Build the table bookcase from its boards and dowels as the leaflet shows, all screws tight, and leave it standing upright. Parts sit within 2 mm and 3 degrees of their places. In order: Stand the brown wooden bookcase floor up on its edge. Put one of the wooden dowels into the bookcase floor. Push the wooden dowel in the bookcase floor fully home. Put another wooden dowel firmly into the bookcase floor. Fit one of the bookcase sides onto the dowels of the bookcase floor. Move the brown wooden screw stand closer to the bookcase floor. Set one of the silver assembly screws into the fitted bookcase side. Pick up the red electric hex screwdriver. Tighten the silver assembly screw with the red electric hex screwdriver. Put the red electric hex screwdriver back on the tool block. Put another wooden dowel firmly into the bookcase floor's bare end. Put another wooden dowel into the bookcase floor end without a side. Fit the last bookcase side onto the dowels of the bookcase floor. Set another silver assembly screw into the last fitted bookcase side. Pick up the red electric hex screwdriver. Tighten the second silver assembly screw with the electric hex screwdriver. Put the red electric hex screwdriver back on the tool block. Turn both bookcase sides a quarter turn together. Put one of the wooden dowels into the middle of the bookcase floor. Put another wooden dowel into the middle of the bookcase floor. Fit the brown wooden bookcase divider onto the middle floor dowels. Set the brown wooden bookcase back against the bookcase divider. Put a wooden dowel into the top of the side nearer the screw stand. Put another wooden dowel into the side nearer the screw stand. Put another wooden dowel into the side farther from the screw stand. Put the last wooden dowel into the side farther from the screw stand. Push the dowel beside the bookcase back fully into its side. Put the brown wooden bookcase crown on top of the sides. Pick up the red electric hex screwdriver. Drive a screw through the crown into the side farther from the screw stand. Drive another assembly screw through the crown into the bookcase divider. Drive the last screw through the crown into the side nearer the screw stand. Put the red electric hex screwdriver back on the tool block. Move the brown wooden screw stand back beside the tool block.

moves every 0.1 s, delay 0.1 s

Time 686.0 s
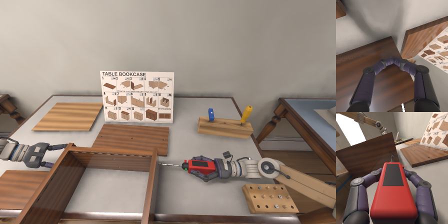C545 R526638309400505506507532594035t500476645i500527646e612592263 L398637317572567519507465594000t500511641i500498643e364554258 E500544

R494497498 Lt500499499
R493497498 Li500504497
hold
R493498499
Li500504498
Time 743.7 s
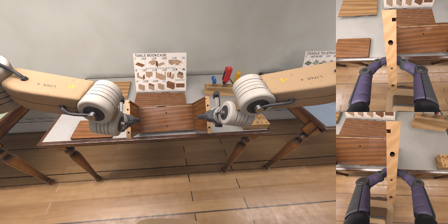C545 R544607356495574567600500507010t500486645i500512646e594527299 L459607349494574567600500508010t500514645i500487646e416531301 E500544

R499487527500500500500 L498487527
R498490526499500500500 L497490527500501500500
R498492527 L497492527
R499493527 L497493528500500500500
R499494527500500500500 L497494528500500500500
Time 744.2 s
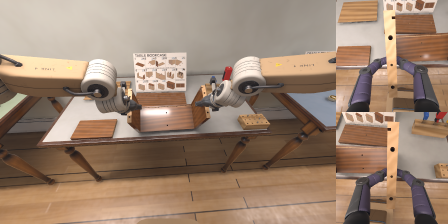C545 R543603371495575566600500507010t500486645i500512646e590526300 L458603364494575566600501508010t500513645i500487646e416529301 E500544

R499496528 L497496528
R499498527500500500500 L497498527500501499500
R499499526 L497499526
R499501526500500500500 L497500526500500500500
R499502523 L498502524
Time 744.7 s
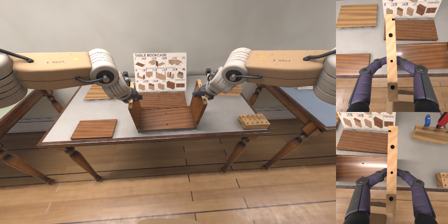C545 R542603386495576564600500507010t500486645i500512646e581530302 L457603379495576564600500508010t500514645i500487646e420531302 E500544

R500502520 L498502521
R500503516 L498502516
R500502513500500500500 L498502513
R501501508 L499501509500500500500
R501500504 L499500505
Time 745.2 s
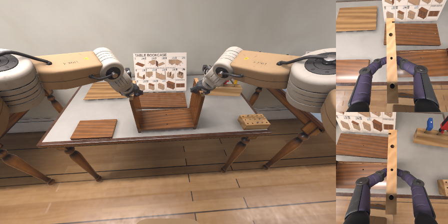C545 R541604395495577564600500507010t500486645i500512646e571534303 L456604388494577564600500508010t500513645i500487646e427534302 E500544

R501499501 L499499501
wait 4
R501498497
hold
hold
hold
Rt500525487i500464478 Lt500475487i500536478
R501498497500500500500t500505499i500493498 Lt500496499i500507498
